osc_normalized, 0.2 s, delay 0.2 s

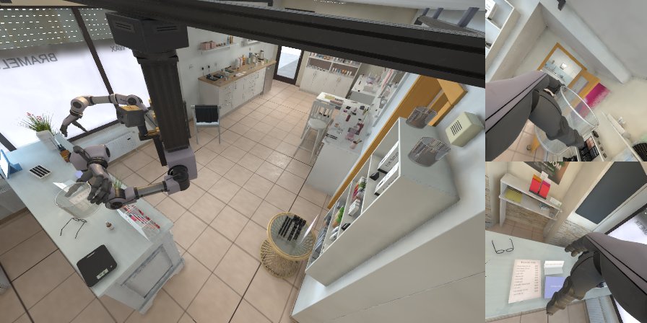R 592 -425 598, 0 0 -100, 100 0 0, 96, tips 15 -12 123, 26 105 124, 5 106 125, -16 106 122, -40 102 103. L 387 459 849, 63 76 -17, 75 -65 -14, 90, tips 14 6 124, 26 -102 125, 5 -97 126, -15 -97 121, -38 -94 107. Base. Camera 100 1030 1401, -38 -62 -68, -88 46 7

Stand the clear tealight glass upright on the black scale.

[0.000, 0.000, 0.000, 0.000, 0.000, 0.000, -1.00, 0.000, 0.000, 0.000, 0.000, 0.000, 0.000, 0.000, 0.000, 0.000, 0.000, 0.000, 0.000, 0.000, 0.000, 0.000, 0.254, 0.020, -0.164, -0.002, -0.004, -0.191, -0.57, 0.000, 0.000, 0.000, 0.000, 0.000, 0.000, 0.000, 0.000, 0.000, 0.000, 0.000, 0.000, 0.000, 0.000, 0.000, 0.000, 0.000, 0.000]
